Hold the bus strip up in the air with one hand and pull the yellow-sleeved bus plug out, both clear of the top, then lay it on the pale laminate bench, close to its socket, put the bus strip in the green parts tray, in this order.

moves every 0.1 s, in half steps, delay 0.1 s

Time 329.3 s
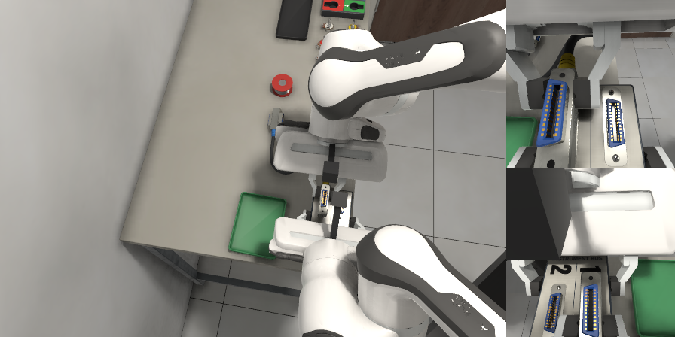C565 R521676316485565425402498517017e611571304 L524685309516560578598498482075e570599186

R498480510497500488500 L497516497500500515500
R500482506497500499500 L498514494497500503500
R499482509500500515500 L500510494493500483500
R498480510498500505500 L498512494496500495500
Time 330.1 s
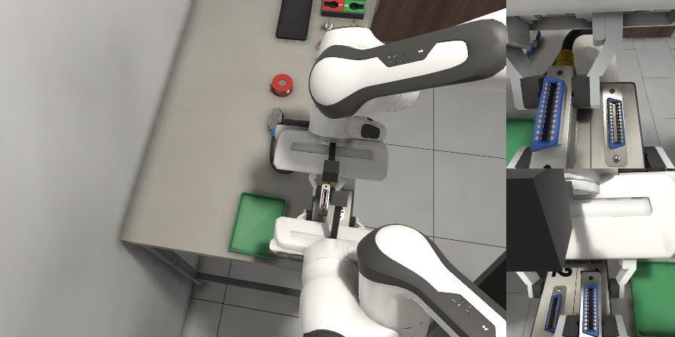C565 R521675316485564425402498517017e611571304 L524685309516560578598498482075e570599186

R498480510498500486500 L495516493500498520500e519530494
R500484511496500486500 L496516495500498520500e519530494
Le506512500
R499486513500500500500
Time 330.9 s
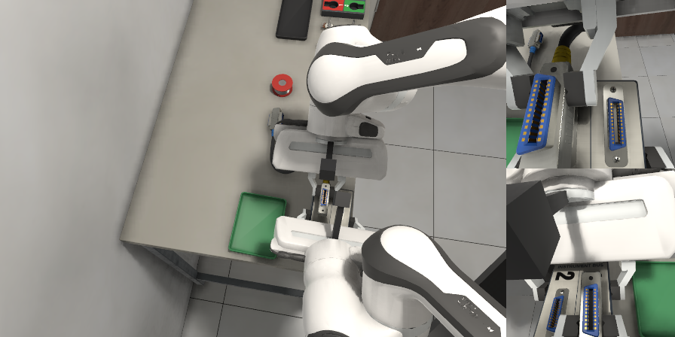C565 R521674316488564424402503517017e611571304 L524685309513560579598503482075e572602186

R499486513502500506500 L498510494495500493500
R502496504498500484500 L497504499503500518500
R498500496498500484500 L500500500504500520500
hold
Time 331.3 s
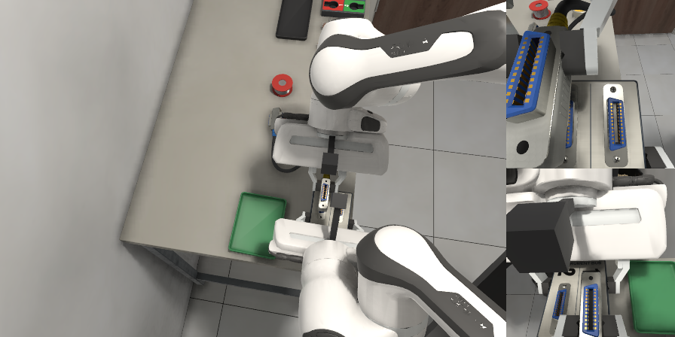C565 R521672317490564424402506518017e611571304 L524687309510561579598507482075e573603185

hold
hold
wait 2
L497500499
L497502499
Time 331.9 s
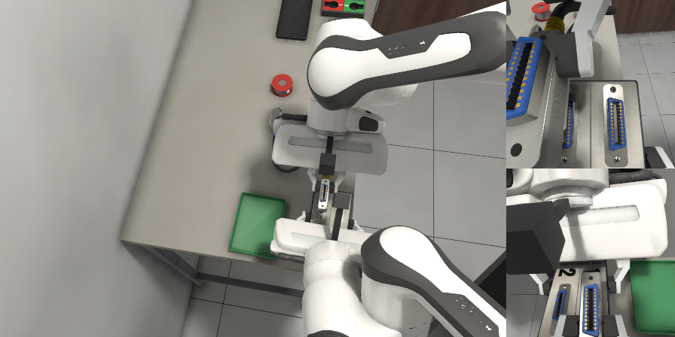C565 R521672317490564424402506518017e611572305 L523687309510561579598507482075e573603185

hold
hold
hold
R500506504 L468504500492500501500
R499514507 L432510502485500500500e475484545
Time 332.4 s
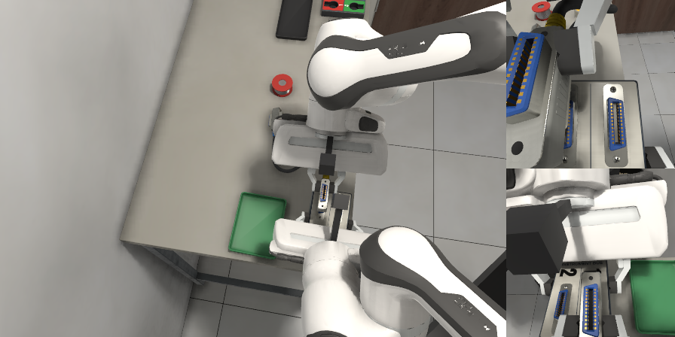C565 R521672317490564424402506518017e611572305 L523687309510562578598507482075e572603187

R496528510503502501500 L406514504481502497500e467482561
R495540509505504502500 L405514501480502498500e462484566
R488562507510506502500 L400514500480500498500e459488567
R485580506510508502500 L403512501480500498500e458494565
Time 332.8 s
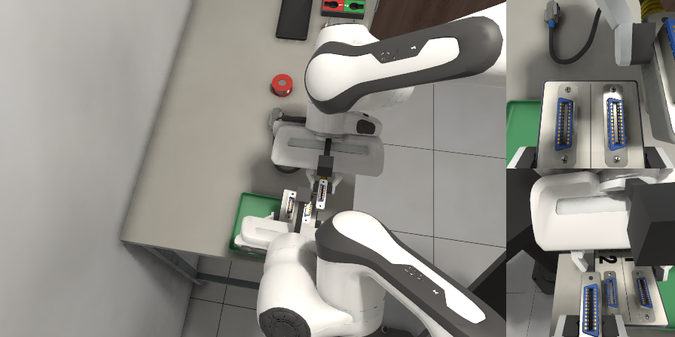C565 R519679319488566426402504520017e607574307 L503690309511572568598503480075e564599201

R484588504510508502500 L423510502482500499500
R486586502512506502500 L446506501488500498500
R488574498510504502500 L473502498494500500500
R491558499507504501500 L491500499
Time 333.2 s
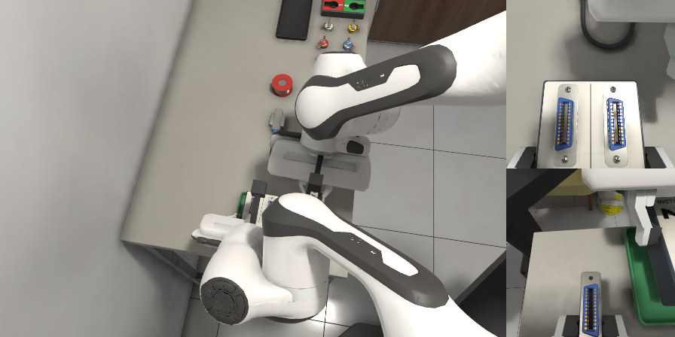C565 R516698320484571431403501524017e600581311 L487693310513580559598499480075e558599210

R497536499
R498522496501502502525
R499510498
R500504500500500500500
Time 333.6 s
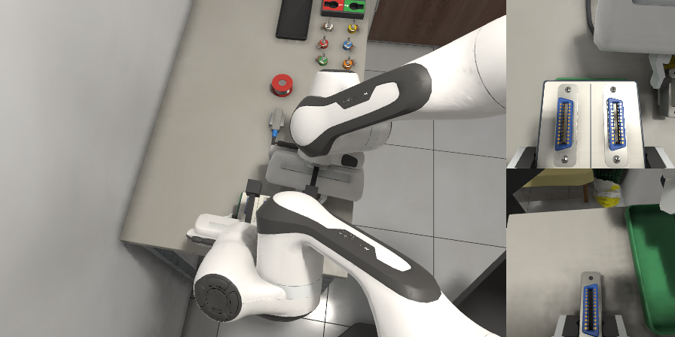C565 R515705320482572433404500526017e598583313 L487693310512580559598500480075e558599210

hold
L500498500
hold
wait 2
R504478509 L495512504
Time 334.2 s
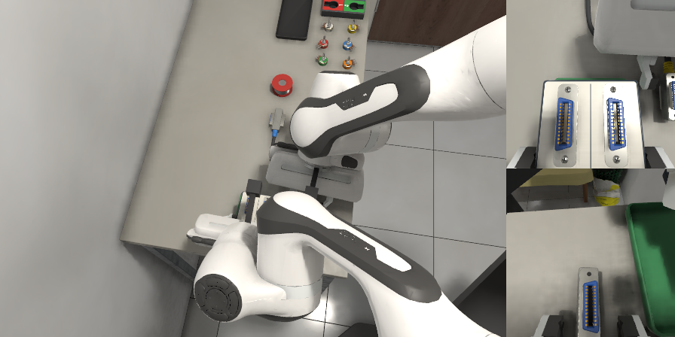C565 R515705320482572433403500526042e598583313 L487693310512580559598500480075e558599210

R510454520 L490526508
R518434534 L490536508
R527428539 L493538505
R534426546 L498536501
